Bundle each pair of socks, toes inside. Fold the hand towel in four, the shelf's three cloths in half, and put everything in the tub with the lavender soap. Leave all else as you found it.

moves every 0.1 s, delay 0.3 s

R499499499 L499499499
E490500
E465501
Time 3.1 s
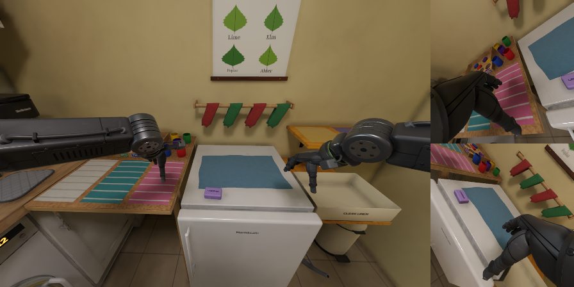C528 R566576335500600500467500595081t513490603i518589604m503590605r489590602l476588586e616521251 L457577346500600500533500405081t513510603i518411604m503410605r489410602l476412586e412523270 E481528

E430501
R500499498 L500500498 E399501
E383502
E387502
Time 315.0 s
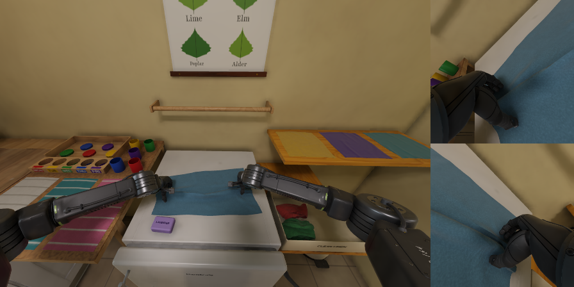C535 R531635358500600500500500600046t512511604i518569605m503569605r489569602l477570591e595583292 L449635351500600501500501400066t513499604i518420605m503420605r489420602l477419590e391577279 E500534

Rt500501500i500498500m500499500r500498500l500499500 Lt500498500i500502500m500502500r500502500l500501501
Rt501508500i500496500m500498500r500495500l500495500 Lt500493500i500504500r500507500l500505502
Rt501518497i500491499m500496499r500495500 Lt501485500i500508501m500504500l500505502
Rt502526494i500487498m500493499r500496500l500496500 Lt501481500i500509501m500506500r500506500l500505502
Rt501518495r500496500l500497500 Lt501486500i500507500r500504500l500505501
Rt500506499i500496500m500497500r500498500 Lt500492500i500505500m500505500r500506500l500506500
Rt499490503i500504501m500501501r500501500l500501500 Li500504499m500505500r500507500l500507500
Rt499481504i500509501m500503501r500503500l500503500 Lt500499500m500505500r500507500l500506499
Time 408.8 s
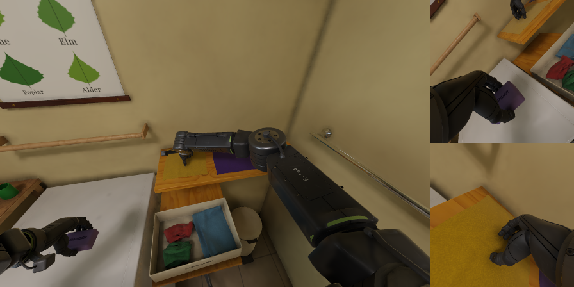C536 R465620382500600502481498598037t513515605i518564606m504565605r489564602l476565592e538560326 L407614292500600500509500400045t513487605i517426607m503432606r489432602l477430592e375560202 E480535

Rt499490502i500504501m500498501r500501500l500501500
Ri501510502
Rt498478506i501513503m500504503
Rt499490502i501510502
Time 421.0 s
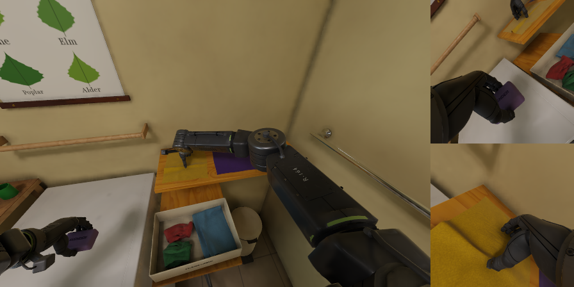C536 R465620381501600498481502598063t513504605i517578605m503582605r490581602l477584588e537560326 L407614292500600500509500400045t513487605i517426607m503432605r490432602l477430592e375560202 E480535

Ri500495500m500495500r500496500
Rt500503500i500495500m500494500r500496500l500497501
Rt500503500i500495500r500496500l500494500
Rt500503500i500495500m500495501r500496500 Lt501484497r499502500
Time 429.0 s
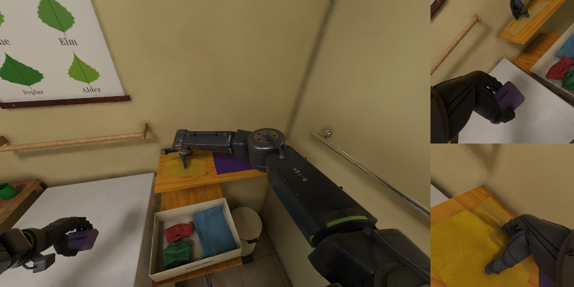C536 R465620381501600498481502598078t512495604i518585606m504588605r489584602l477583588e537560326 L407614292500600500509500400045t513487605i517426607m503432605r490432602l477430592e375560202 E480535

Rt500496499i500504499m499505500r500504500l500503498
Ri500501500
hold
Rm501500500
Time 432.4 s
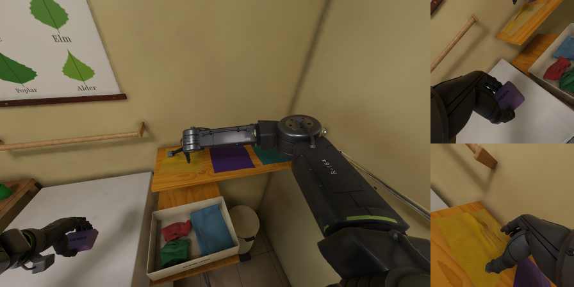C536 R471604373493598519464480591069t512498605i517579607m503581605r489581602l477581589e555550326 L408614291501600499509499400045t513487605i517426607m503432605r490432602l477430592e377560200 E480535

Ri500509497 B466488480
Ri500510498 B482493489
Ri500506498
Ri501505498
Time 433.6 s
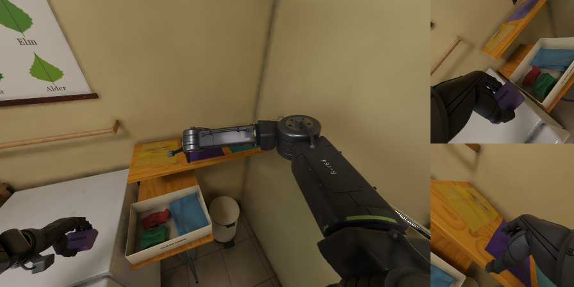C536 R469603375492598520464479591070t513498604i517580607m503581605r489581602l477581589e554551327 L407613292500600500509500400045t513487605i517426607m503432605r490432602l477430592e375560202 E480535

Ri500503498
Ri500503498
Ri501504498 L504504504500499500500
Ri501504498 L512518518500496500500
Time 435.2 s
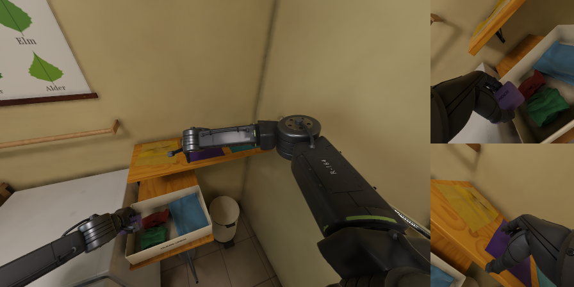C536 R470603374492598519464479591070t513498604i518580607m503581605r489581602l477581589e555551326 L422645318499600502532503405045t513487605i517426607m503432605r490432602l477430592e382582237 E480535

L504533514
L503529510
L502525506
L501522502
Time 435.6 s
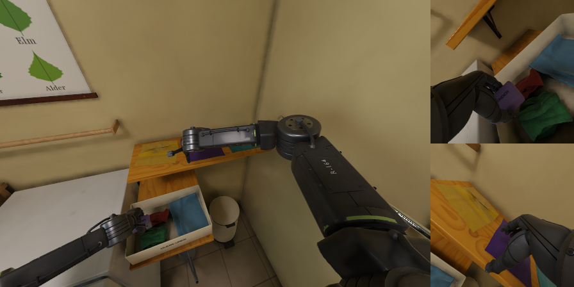C536 R470603374492598519464479591070t513498604i518580607m503581605r489581602l477581589e555550326 L424659325499600503534503406045t513487605i517426607m503432605r490432602l477430592e389590245 E480535

L500519500
L500517499
L500514500e506505504
L501512499e505504504
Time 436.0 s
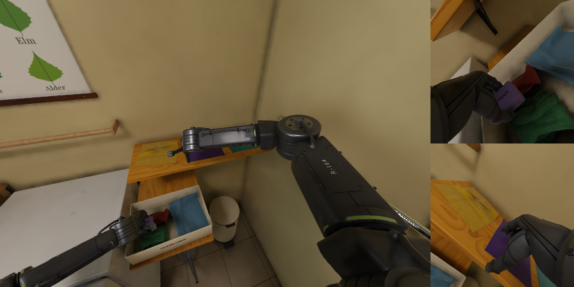C536 R470603374492598519464479591070t513498604i518580607m503581605r489581602l477581589e555550326 L424666327499600503534503406045t513487605i517426607m503432605r490432602l477430592e392594246 E480535

L501509499
hold
hold
hold
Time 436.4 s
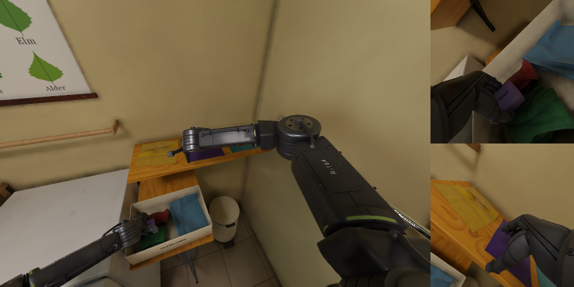C536 R470603374492598519464479591070t513498604i518580607m503581605r489581602l477581589e555551326 L425672327499600503534503406045t513487605i517426607m503432605r490432602l477430592e394596247 E480535

hold
hold
hold
L500498500
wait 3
Lt499486498m500513497
Lt500494499m500506499r500501500
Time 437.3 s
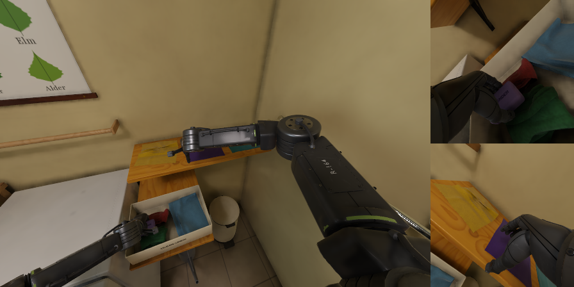C536 R470603374492598519464479591070t513498604i518580607m503581605r489581602l477581589e555550326 L424672327499600503534503406045t513487605i517426607m503432605r490432602l477430592e394596247 E480535

Lt500501500m501500500r500499500
Li500499500m500499500l500499500
Lt500501500i500498500m500498500r500498500l500498500
Lt500502500i500497500m500498500r500497500l501499500
Lt500504500i500496500m500496500r500495500l500498500
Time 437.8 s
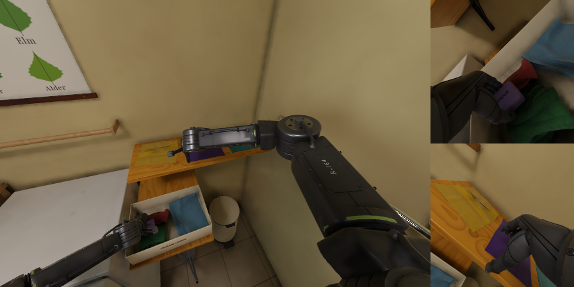C536 R470603374492598519464479591070t513498604i518580607m503581605r489581602l477581589e555550326 L424672327499600503534503406046t513488605i517426607m503432606r490432602l477430592e394596247 E480535

Lt500510500i500492499m500492500r500492500l500495499
Li500492498l500495499
hold
Lm500499500l500498499
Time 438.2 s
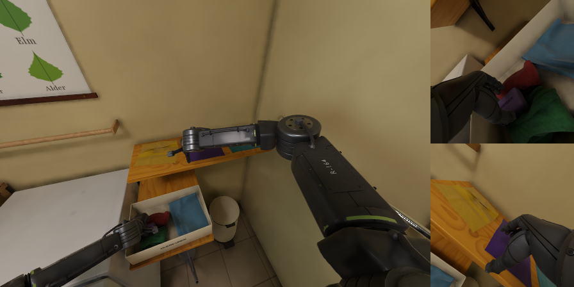C536 R470603374492598519464479591070t513498604i518580607m503581605r489581602l477581589e555550326 L424672327499600503534503406052t513490605i517423607m503429606r490428602l477428592e394596247 E480535

Li500498499l500498499
Li500499499
Ll500500501
Li501500499
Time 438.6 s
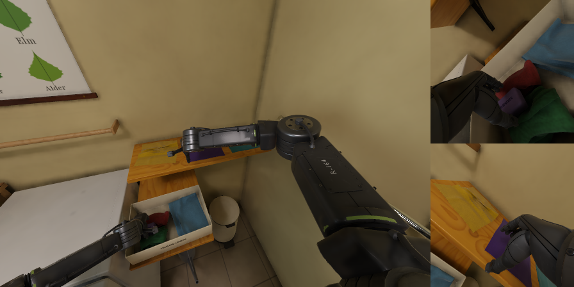C536 R470603374492598519464479591070t513498604i518580607m503581605r489581602l477581589e555551326 L424672327499600503534503406066t513499605i517418606m503422606r490422602l477423591e394596247 E480535

Li501498499l500500501
Li501501499l500499500
Li500500498
hold
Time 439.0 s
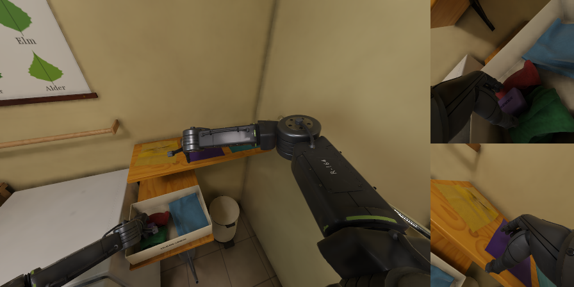C536 R470603374492598519464479591070t513498604i518580607m503581605r489581602l477581589e554550326 L424672327499600503534503406064t513499605i517422607m503422606r490422602l477423591e394596247 E480535

hold
Li500499499
hold
hold
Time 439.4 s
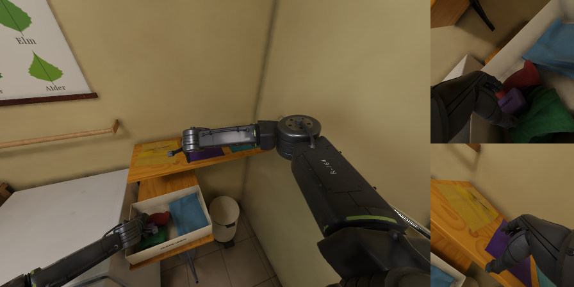C536 R470603374492598519464479591070t513498604i518580607m503581605r489581602l477581589e554550326 L424672327499600503534503406064t513499605i518423606m503422606r490422602l477421590e394596247 E480535

hold
L501496499
L501492499
L501488499
L500486499
L501483499
L501481499
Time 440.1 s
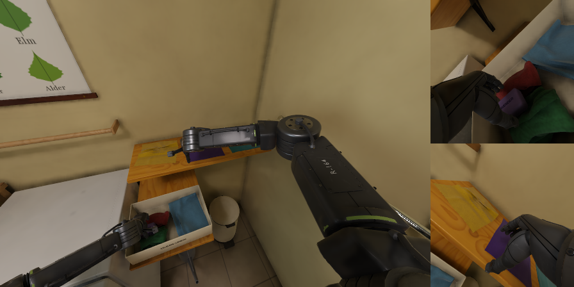C536 R470603374492598519464479591070t513498604i518580607m503581605r489581602l477581589e554550326 L424671327499600503534503406064t513499605i518423606m503422606r490422602l477421590e394596247 E480535

L501478498502501501500
L500476497504503501500
L501474495505504502500
L501471493506505502500e488486491
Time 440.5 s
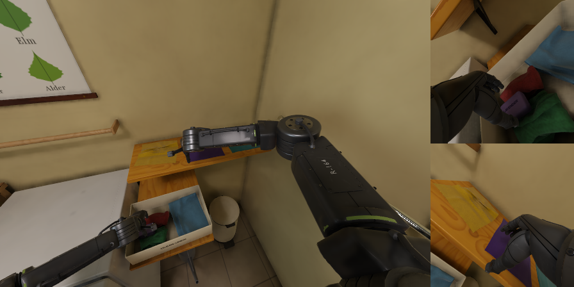C536 R470603374492598519464479591070t513498604i518580607m503581605r489581602l477581589e554551326 L424665327499600504534504406064t513499605i518423606m503422606r490422602l477421590e391593246 E480535

L502467492506505502500
L501466491506505502500
L501475493504504501500
hold
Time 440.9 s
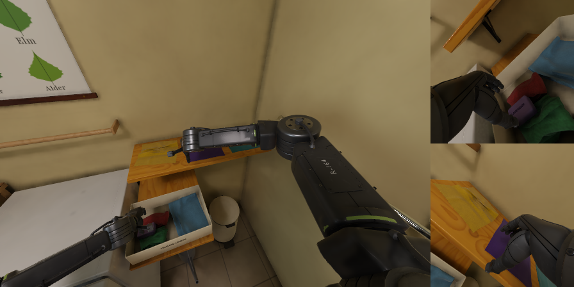C536 R470603374492598519464479591070t513498604i518580607m503581605r489581602l477581589e555551327 L424657326497600509530510405064t513499605i518423606m503422606r490422602l477421590e389591243 E480535

hold
hold
hold
R495500500498498499500t500502500i500503498m500498500r500498500l500499500 L500480503498502500500t500499500r500501500l500501500
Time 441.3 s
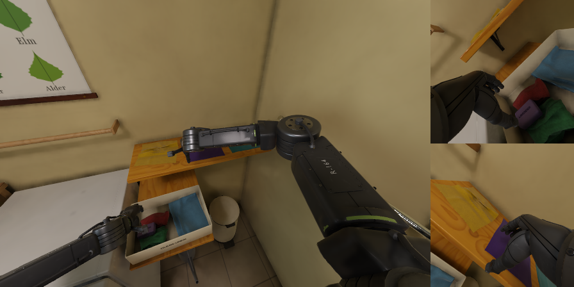C536 R470603374492598519464479591070t513498604i518580607m503581605r489581602l477581589e555551327 L424649324496599514526514404064t513499605i518423606m503422606r490422602l477421590e385587240 E480535

R489500501496495498500t500503500i500500498m500497500r500497500l500498501 L499462506497504499500t500490500i500505500m500503499r500502500l500502501
R485500502495493498500t500503500i500503499m500499500 L498448511496506499500t500499500i500499500m500500499
R484501503495492498500t500511501i499500500m500497500r500498500 L497447514495506499500t500492500i500504500m500503500r500503500l500502501e493468510
R484502503495492498500t500502500i500502499r500498500l500499500 L498450517495506499500t500502500i500501500
R484502503494493497500t500501500i500498499m500497500r500497500l500498501 L497454519495506499500t500494500i500504500
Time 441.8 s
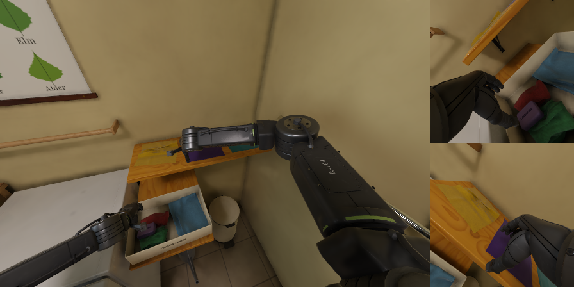C536 R468603375493598517462481591068t513500604i518580607m503579605r489580602l477579590e553551327 L424644325497599512524513404061t513497605i518423606m503423606r490423602l477422591e384584240 E480535

R484503502494493497500i500494499m500498500 L497458521496506499500t500502500i500501500
R484503502495494497500t500500499m500498500r500498500l500499501 L496461524497505499500t500494500i500503500m500502500
R484505502495495498500t500505500i500504500m500498500 L495464528497504499500t500503500i500499500m500501500
R485506503495496497500t501515499i500500501m500495500r500499500l500499500 L494467532497504500500
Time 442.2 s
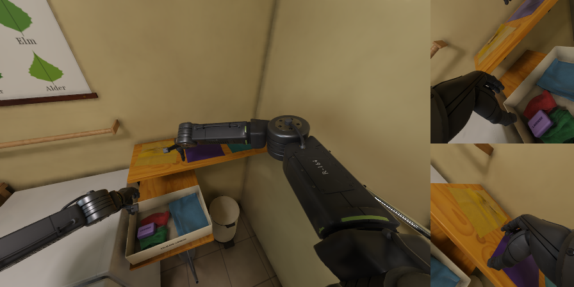C536 R462604376495599510454488588062t513504605i517581607m503577605r489577602l477578591e547551327 L423628330499600507517507402054t513493605i518426606m503426605r490426602l477424591e383574244 E480535

R486507503495496497500t500501500i500499499m499500500r500499500l500499500 L493472536497503500500
R487507503495496497500t500508500i500493500m500497500 L493477538497503500500
R490507501496497498500t499492500i500496499m500501500 L493485537
R492507501497498498500t500494500 L492492535498501500500e520492530
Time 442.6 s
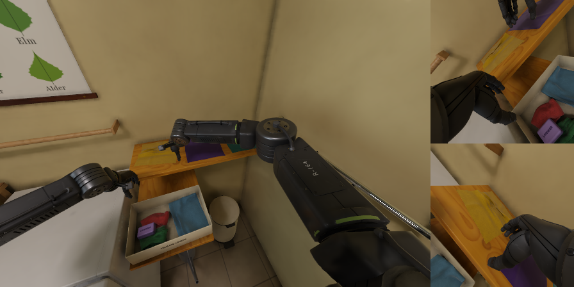C536 R456606377498600503447497585051t513512604i517579606m504573605r489575602l477576591e538553326 L421614341500600502511502401054t513493605i518427606m503427605r490426602l477424591e385567253 E480535

R494506500498498499500 L492497534498501500500e522494530
R495507500498499499500m500501500 L491500534497500500500
R496507500498499499500 L491503534497500500500
R497507500 L491505534
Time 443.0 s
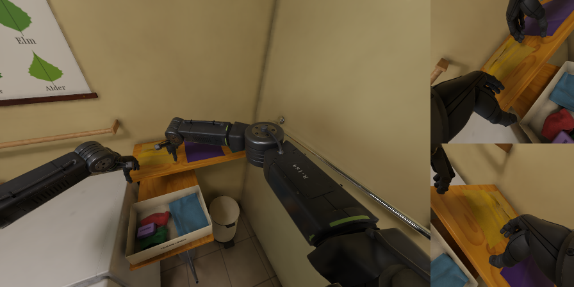C536 R453609377501600498444502583052t512508605i517573606m503573605r489575602l477576591e533555325 L419610352500600499509499400055t513494605i518426606m503427605r490426602l477424591e390565259 E480535

R498506500499499499500 L491508534498500500500
R499506499499499499500 L491510532498500501500
R500504499 L494509522
hold
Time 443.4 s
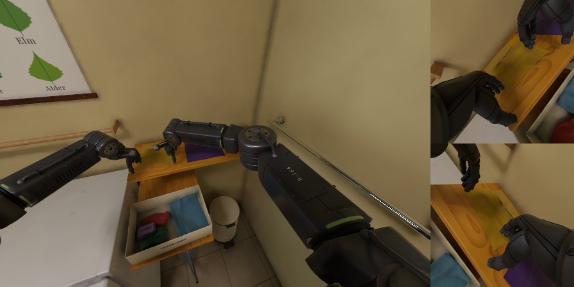C536 R451611378503600496443505582056t513505604i517573605m503574605r489574602l477576591e529557324 L415610364501600495508495401055t513494605i518426606m503427605r490426602l477424591e398564269 E480535

hold
hold
L500499498
hold
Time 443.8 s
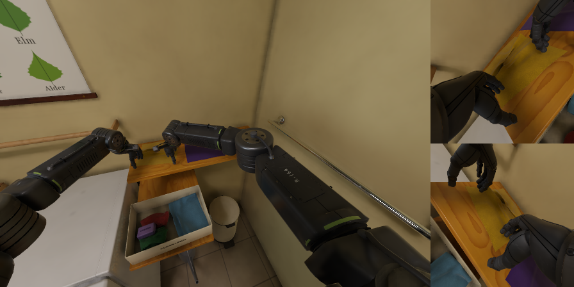C536 R450613378504600494443507582056t513505604i517573605m503574605r489574602l477576591e528558323 L413613372501600492508492401055t513494605i518426606m503427605r490426602l477424591e409565277 E480535

hold
R501503499 L501502498
R501505498 L501505498
R501508498 L501508498
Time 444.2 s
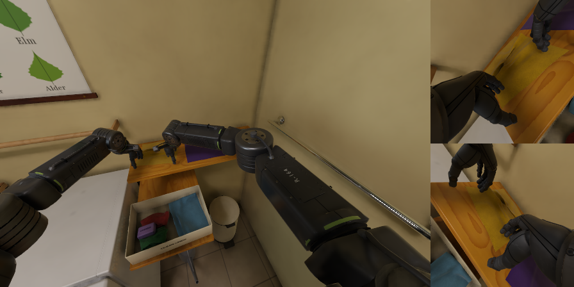C536 R450613378504600495443506582056t513505604i517573605m503574605r489574602l477576591e528558323 L413613373500600493508493401055t513494605i518426606m503427605r490426602l477424591e409565277 E480535

R501508498 L501508498
R502508499 L501508498
R502508498 L501508498
R502509498 L501509498
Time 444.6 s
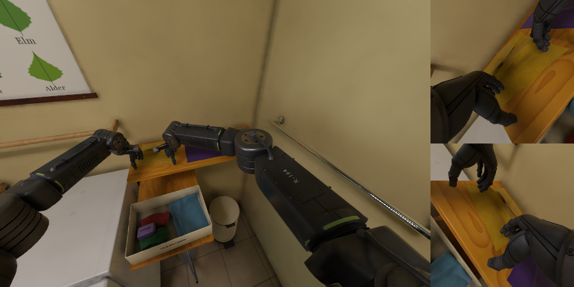C536 R450615378504600495443506582056t513505604i517573605m503574605r489574602l477576591e527560323 L413615373500600493508493401055t513494605i518426606m503427605r490426602l477424591e409566277 E480535

R501508498 L501508498
R501505499 L501505498
R501502499
L501502498
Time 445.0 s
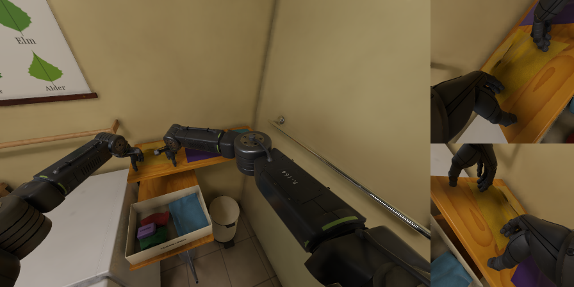C536 R450618378504600495443507582056t513505604i517573605m503574605r489574602l477576591e527561323 L413618372500600493508493401055t513494605i518426606m503427605r490426602l477424591e409568277 E480535

hold
hold
R502501497e498496500 L503502492m500499500
R503501494e502496501 L506502485i500501499
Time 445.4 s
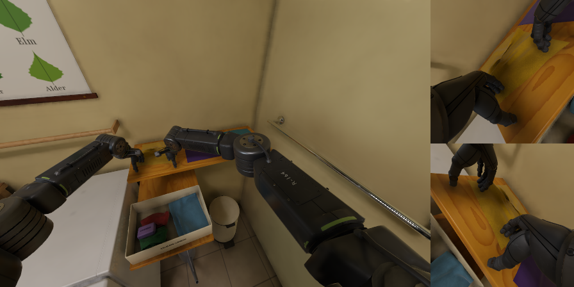C536 R450619378503600495443506582056t513505604i517573605m503574605r489574602l477576591e527562323 L412619373500600494508494401055t513494605i518426606m503427605r490426602l477424591e409568278 E480535

R504501492i501501500 L507502480
R505501491 L507502479
R505501491 L506502480500500499500m500501501
R505501491500500500500 L506502482i500499501m500502501
R505501491i500499500m500499501 L506502483e488498489
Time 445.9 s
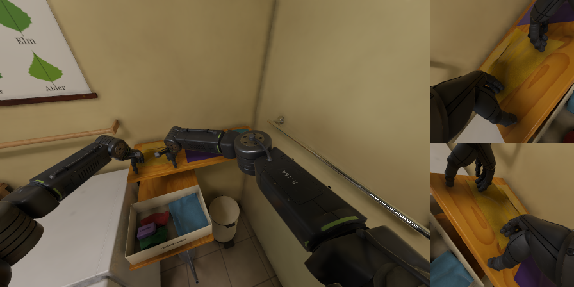C536 R451619377503600495443506582056t513505604i517574605m503574605r489574602l477576591e528560324 L414619370500600494509494401056t513494605i517427605m503425605r490426602l477424591e405569275 E480535

R504501491 L506502484m501503501
R504501491500500500500 L506502485500500500500
R504502491502500501500 L505502486501500500500m501503501
R505503490506500504500 L504504487506500501500m500503501
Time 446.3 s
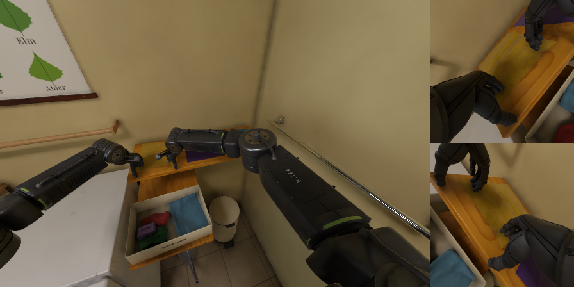C536 R452619375503600496443505582057t513505604i518574605m503575605r489574602l477576591e531559325 L415619364501600495509495400056t513494605i517426605m503424605r490426602l477424591e400569270 E480535

R505505490510500507500m500498500 L503506488512500501500
R506506489513500510500 L503507488516500501500
R505507489514500511500m500497500 L504508488517500501500i500501500m500502500r500501500
R504507489514500511500 L504509489517500501500t500496500i500502500r500505500l500505500
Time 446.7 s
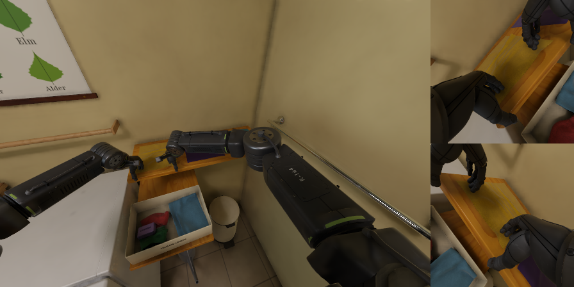C536 R453620372501600500443500582057t513505604i518574605m503575605r489574602l477576591e537558326 L417619360500600500509500400056t513494605i517426606m504426606r490426602l477424591e394569264 E480535

R504507490515500511500t500501500m500499500r500498500l500498501 L504509490518500501500t500501500i500501500m500502500r500501500l500501500
R504507491515499511500i500499500m500498500r500499500l500499501 L503508491518500501500t500497500i500502500m500502500r500504500l500503500
R504507491515499511500m500499500r500498500l500498500 L504508491518500501500t500489499i500506500m500506499r500503500l500502500
R503507491515499511500t500507500i500496500m500497500r500495500l500495500e514525497 L504508491518500502500t500500499i501500500m500501500r500501500l500501500
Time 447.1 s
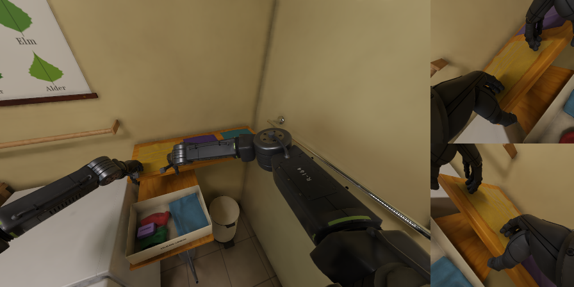C536 R454621370489598517444480580056t513505604i518574605m503574605r489574602l477576591e544562327 L418621357498598520509520402054t513493605i517427606m503425605r490428602l477427592e389575256 E480535

R503507492515500511500t500502500i500498500m500498500r500498500l500499500e511525496 L504508492518500502500t500492499i500506500m500504500r500503500l500503500
R502506493515500511500t500506500i500496500r500496500l500498499 L503507492519500502500t500506500i500501500r500498500l500498500
R502506493515500511500t500512499i499492500m500495500r500496500l499499498 L503507493519500501500t500503500r500499500
R502506493515500511500t500499500i500498500m500497500r500501500l499503499 L503507494519500501500m500503500l500498500
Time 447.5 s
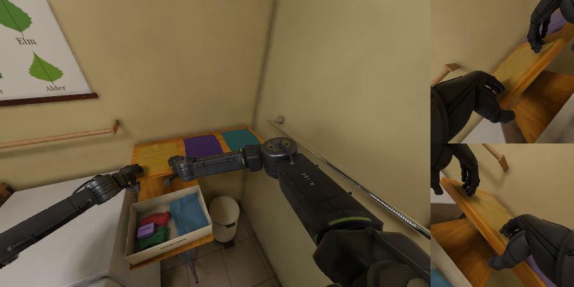C536 R455623368477591534447459575052t513508605i518572605m503574605r489571602l477570593e550570326 L419623356496591540508541409049t513488604i518428606m503426605r490430602l477429592e388583249 E480535

R502506493516500511500t500497500i500498500r500501500l499505498 L503507494518500502500t500501500i500502500m500503500l500501500
R502506494516500511500m500498500l500503499 L503506494519500502500t500495500i500502500m500501500r500503500l500504500e513533483
R502505495516500512500t500498500i500497500m500497500 L503506494519500502500t500488499i500505500m500503500
R502505495515500512500e499523491 L503505495519500501500t500499500i500500499m500501500r500501500l500501500
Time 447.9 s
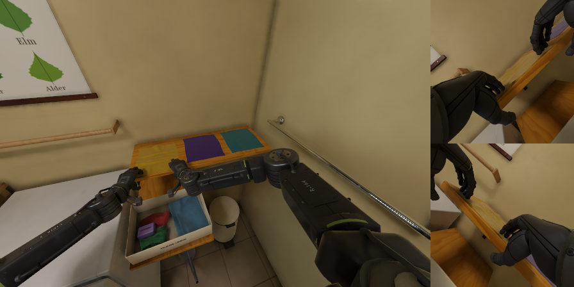C536 R455625366466581549454441566044t513514604i518571605m503571605r489569602l477570592e552579324 L419625354495580559507559420051t513491604i518428606m503428605r490430602l477427592e390594242 E480535

R501504494515500511500i500497500m501497500 L503505495518500502500t500493499i500505499m500504499r500504500l500503500
R501503495511500508500i500497500 L502504496513500501500t500506500i500502500m500503500r500499500l500498500
hold
hold
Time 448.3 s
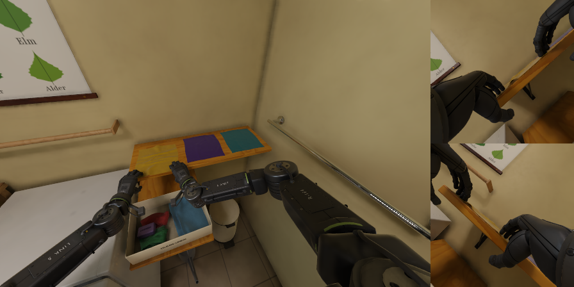C536 R455626365458568560461426556047t513510604i518570605m503570605r489570602l477571592e553586321 L420626354494568573506574433042t513484604i517430605m503429605r490432602l477431592e393602238 E480535

L501501499i500502500
hold
Rm499498499 Li500503500m500503499
R500499500 L501499500
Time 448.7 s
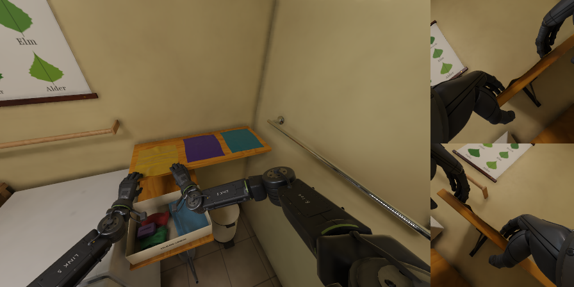C536 R455626365454558567467419548046t513510604i518569605m504569605r489570602l477571592e552590320 L420626353493559580505581441047t513489604i517430605m503430606r490431602l477429592e398608235 E480535

R500496501 L501496500i500504500m500504499
R499495503i500498500m500499500 L499495503
R498495507 L497496508
R497497510i500501500m500501501 L496498512i500501500m500500501
R497498510 L496499512i500499500m500498500
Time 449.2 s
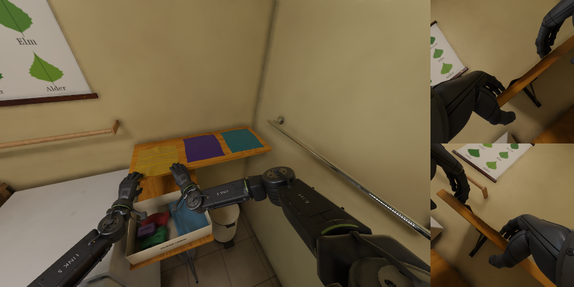C536 R455626365454559567467419548044t513510604i518567605m503567605r489570602l477571592e552589320 L420626353493559580506581441044t513490604i517432605m503433605r490431602l477429592e398608235 E480535

R498501508m500501500 L498500510i500498500m500498500
R499504504 L498503505m500499500
R501505501 L500504501
R501503498 L501503498
